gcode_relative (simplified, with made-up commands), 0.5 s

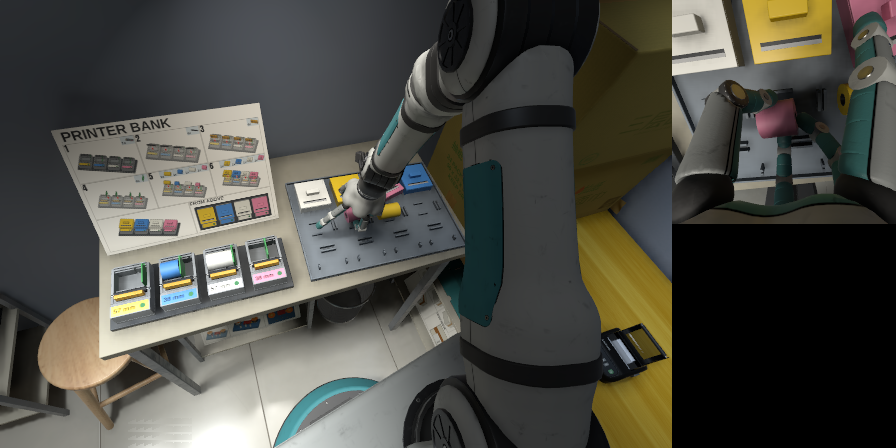R 556 -202 58, 25 -7 -97, -93 -27 -23, 34, tips 0 -25 146, 94 -30 143, 13 18 145, -16 23 147, -98 -32 141. Base. Camera 148 174 815, 44 -34 -83, -49 -87 10

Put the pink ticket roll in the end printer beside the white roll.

G91 G1 X1.6 Y28.3 Z24.3 A-3.4 B3.7 C19.6 S18.9
M100 (thumb) 0.0 2.5 -1.3
M100 (index) -4.8 1.4 1.6
M100 (middle) -1.2 -1.1 -0.1
M100 (ring) 1.2 -1.2 -1.1
M100 (little) 1.6 0.6 0.9
